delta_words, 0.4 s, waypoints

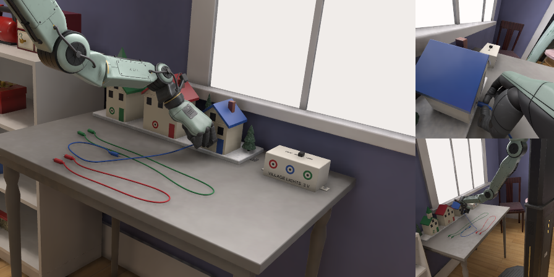R 27 530 1449, 17 91 38, 80 10 -59, 0, tips 21 44 128, 25 67 131, 8 54 76, -13 51 67. Base. Camera 1347, 3 33 94, 100 -9 0

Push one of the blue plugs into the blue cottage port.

R right 6 up 2 away 12 tipaway 0 open 1t504522487i505477483m500500500r500500501 B500500500
